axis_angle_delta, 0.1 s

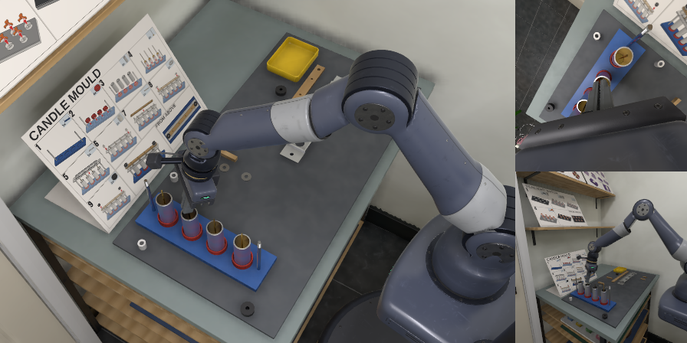R 580 251 140, 13 22 -97, 86 -51 0, 2. Base. Camera 102 642 1166, 34 -44 -83, -79 -62 1

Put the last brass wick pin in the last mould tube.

position: -0.1 0.0 0.0; gripper: 1.7
base: 0.0 0.0 0.0
